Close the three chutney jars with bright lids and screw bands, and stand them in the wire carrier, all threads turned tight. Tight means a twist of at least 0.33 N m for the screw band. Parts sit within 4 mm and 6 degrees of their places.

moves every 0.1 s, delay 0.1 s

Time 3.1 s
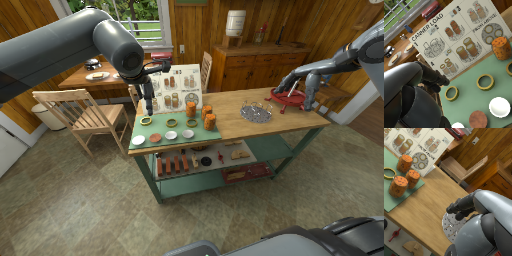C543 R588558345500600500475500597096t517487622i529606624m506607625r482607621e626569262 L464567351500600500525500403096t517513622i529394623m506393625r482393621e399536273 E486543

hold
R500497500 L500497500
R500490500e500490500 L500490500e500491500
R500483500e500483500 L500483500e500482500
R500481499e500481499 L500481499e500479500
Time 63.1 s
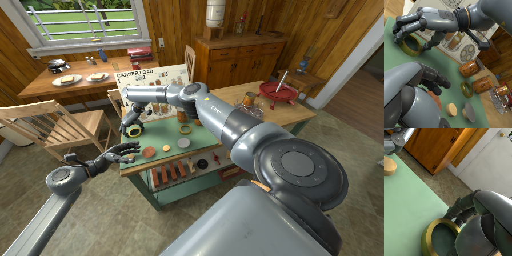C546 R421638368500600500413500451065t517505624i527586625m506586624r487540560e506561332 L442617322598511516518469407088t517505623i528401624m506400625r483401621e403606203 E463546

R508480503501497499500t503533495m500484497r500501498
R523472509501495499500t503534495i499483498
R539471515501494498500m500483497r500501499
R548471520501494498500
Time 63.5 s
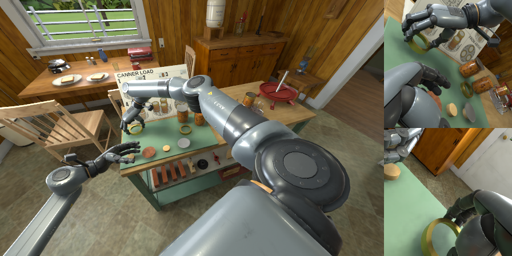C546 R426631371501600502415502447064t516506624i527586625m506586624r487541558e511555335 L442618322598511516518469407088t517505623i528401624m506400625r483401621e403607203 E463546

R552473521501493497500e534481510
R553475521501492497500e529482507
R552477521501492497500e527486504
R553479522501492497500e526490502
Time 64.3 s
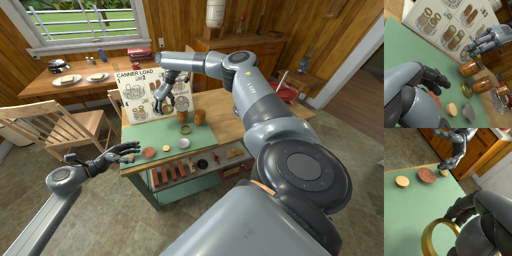C546 R470610390506600508429510430064t516506624i527586624m506586624r487542557e537541340 L442618322598511516518469407088t517505623i528401624m506400625r483401621e403606203 E463546

R535497514501494497500
R523502510501495498500
R513505506501497499500
R506505502
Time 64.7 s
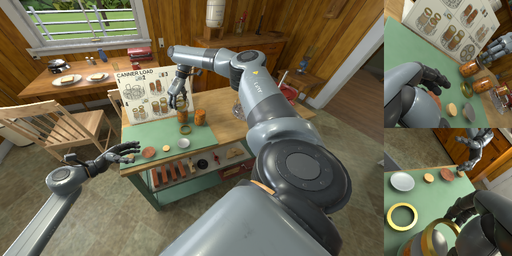C546 R486608396508599510436513424064t516506624i527586624m506586624r487542557e541542340 L442617322598511516518469407088t517505623i528401624m506400625r483401621e403606203 E463546

hold
R500500500500500499500
hold
hold
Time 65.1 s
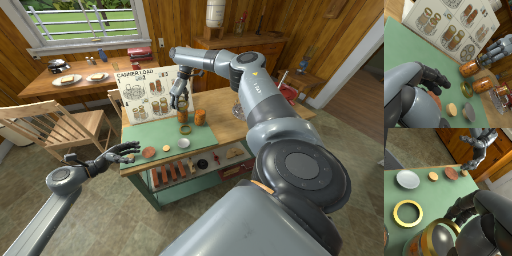C546 R487610397509599511437514423064t516506624i527586624m506586624r487542557e541543340 L442617322598511516518469407088t517505623i528401624m506400625r483401621e403606203 E463546

R500504499501500501500t504533495r500501499
R500508498
R501508498
R500506500500500501500
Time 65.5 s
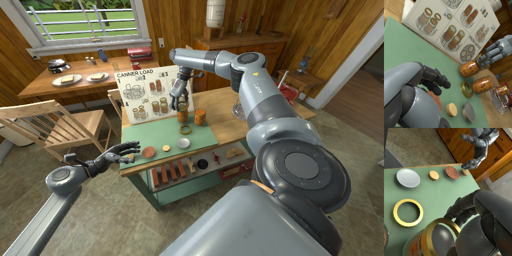C546 R487611397508599512437514424064t517506624i527586624m506586624r486543556e542543340 L442617322598511516518469407088t517505623i528401624m506400625r483401621e403606203 E463546

R501505502499500501500
R502504503498500502500
R502503503496500503500
R501503502494500505500
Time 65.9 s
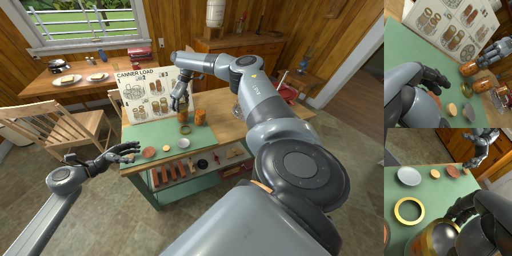C546 R488614397507599510437512423064t517506624i527586624m506586624r486543556e542545341 L442617322598511516518469407088t517505623i528401624m506400625r483401621e403606203 E463546

R501504501494499505500
R501504501495499504500
R500502500497500503500
Rt503532496i499483499m500484497
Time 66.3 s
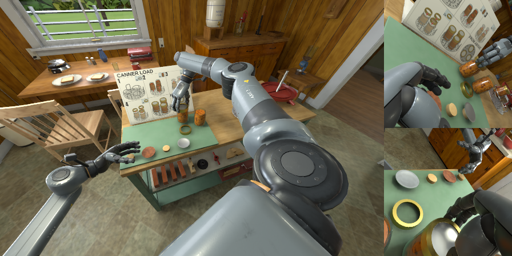C546 R488615397500600501437501422064t517506624i527586624m506586624r486543556e536550341 L442617322598511516519469407088t517505623i528401624m506400625r483401621e403606203 E463546

hold
hold
R500501500500507500500
R500503500500519500500
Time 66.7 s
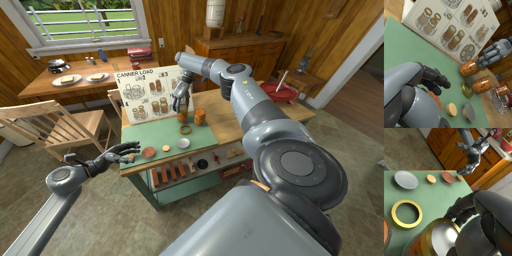C546 R488616397499600501437500422064t517506624i527586624m506586624r486543556e536550341 L442617322598511516518469407088t517505623i528401624m506400625r483401621e403606203 E463546

R501503500500533500500
R501504500499544500500
R502505500499550500500
R502505500499551500500
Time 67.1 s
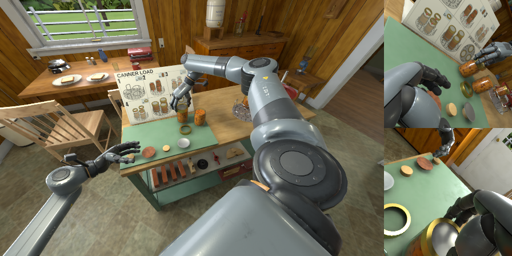C546 R487616398499600501409500458064t517506624i527586624m506586624r486543556e554545340 L442617322598511516518469407088t517505623i528401624m506400625r483401621e402607203 E463546

R502506500499549500500
R502506500499547500500
R503506500501541500500
R502506499500536501500
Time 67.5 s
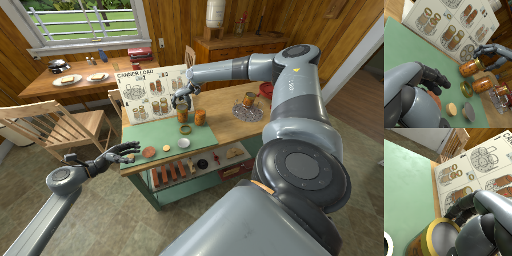C546 R488616398500600501405500530064t517506624i527586624m506586624r486543556e569536333 L442617322598511516518469407088t517505623i528401624m506400625r483401621e403607203 E463546

R501506498499535500500
R501507498498541500500
R500507499498547501500
R500506499499550501500
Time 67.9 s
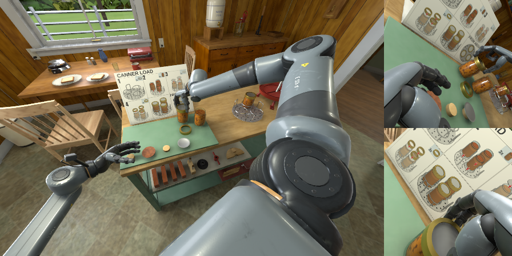C546 R488616398500600501436499577064t516506624i527586624m506586624r486543556e572532331 L442617322598511516518469407088t517505623i528401624m506400625r483401621e403607203 E463546

R501506500499551500500
R501507500499550499500
R501506500499550499500
R501506500498550499500
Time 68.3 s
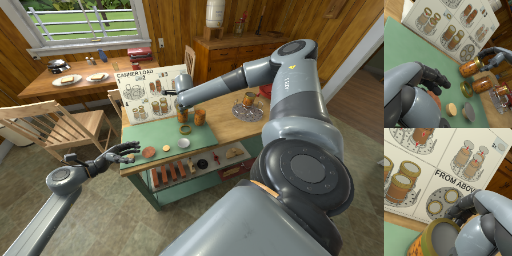C546 R488616398498600501506499600064t517506624i527586624m506586624r486543556e565535335 L442617322598511516518469407088t517505623i528401624m506400625r483401621e403607203 E463546

R500506500498550499500
R500506500498550499500
R500506500498550499500
R500506500498550500500
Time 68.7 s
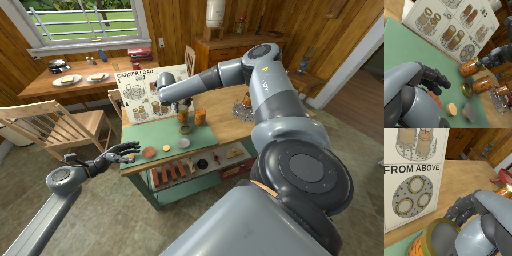C546 R488616398498600502573500568064t517506624i527586624m506586624r486543556e548538340 L442617322598511516519469407088t517505623i528401624m506400625r483401621e403607203 E463546

R500506500498550500500
R500506500498550500500
R500505500498550501500
R499505500498546501500
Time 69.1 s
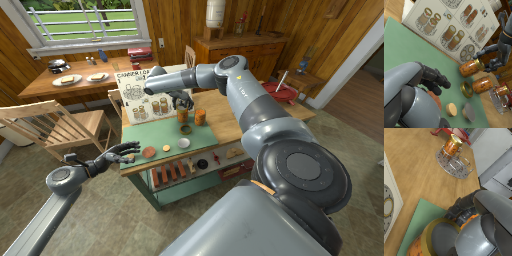C546 R488616398500600502600500500064t517506624i527586624m506586624r486543556e530546340 L442617322598511516519469407088t517505623i528401624m506400625r483401621e403607203 E463546

R499506500498540501500t502533495
R499506499499525501500
hold
hold
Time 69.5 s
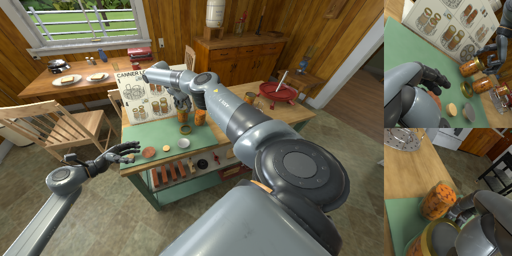C546 R488616398500600501584500446064t517506624i527586624m506586624r486543556e513555336 L442617322598511516519469407088t517505623i528401624m506400625r483401621e403606203 E463546

hold
R499495500500492501500e516483506 L500499502t500502500i500499500m500499500r500498500e500500501
R498484497500482501500e527466509 L500497503501500500500e499498501
R496477488500477501500t502532496i499484499e531456506 L500496502
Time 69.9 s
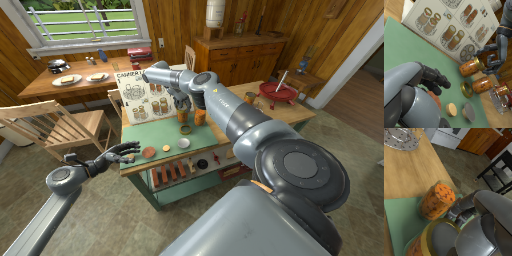C546 R488615397499600501586501450064t517506624i527586625m506586624r486543556e515552336 L442617322598511516518469407089t517506623i528400624m506400625r483401621e403606203 E463546

R493475478501474501500e528452501 L501495500501500500500
R492474472500472501500t503530496m500485498e522452496 L501495500502500500500
R490474468500468500500e521453491 L500494502
R487473463500459500500e527459490 L500493505502500501500
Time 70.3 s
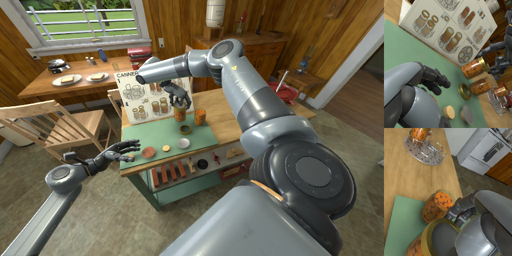C546 R485606390498600501599502486064t516506624i527586625m506586624r486543556e527533337 L442616323598511516518471406091t517508623i528400624m506400625r483399621e402606204 E463546

R485471457500451500500e533465489 L501491506502500501500
R483469452500446500500 L502488507503499501500
R482469450500444500500t502529496i499485499 L502486508503499501500
R483474453500443500500 L502486510503500500500
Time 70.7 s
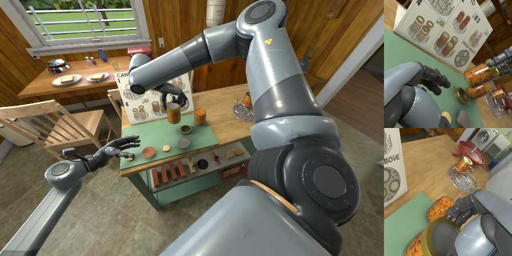C546 R478594372498600500584501555064t517506624i527586625m506586625r486543556e541517332 L443612326598511517519474405091t517508623i528400624m506400625r483399621e402606206 E463546

R486480461500443500500e542494489 L503485513502500500500
R490489473500442501500e546502489 L503486514502500501500
R493495483500442501500t502528497i499486499m500486498e550512490 L503486514503500501500
R497498492500443501500e550519488 L504487515503499501500
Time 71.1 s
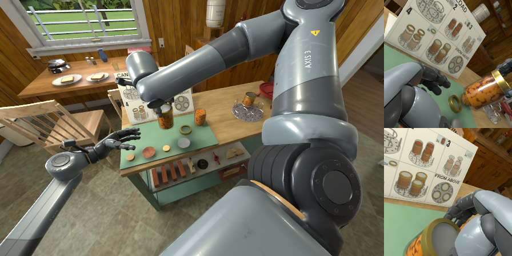C546 R472585355499600500511500599064t517506623i527586625m506586625r486543556e560514328 L444605331598511517519478404091t517508623i528400624m506400625r483399621e402604211 E463546

R500499498500444501500t502527497e546520486 L505488515503499501500
R500499500500448502500 L504491514
R500499501500453502500 L504492513502500500500
R500498502500457501500 L504493512502500500500
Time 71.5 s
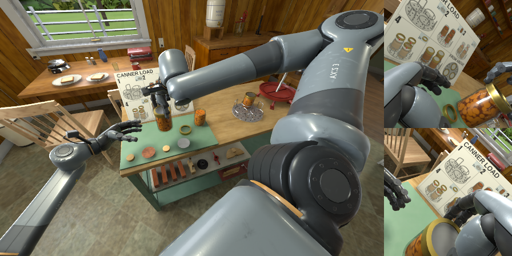C546 R471585353500600500433500575064t517506623i527586625m506586625r486543556e578522323 L445600338598512518520482404091t517508623i528400624m506400625r483399621e402603217 E463546

R500498502500460501500 L505494511502500500500
R500499501500462501500 L506496510502499501500
R500499501500462501500 L507497510502499501500
R500498501500460500500e484505513 L507498510502500500500
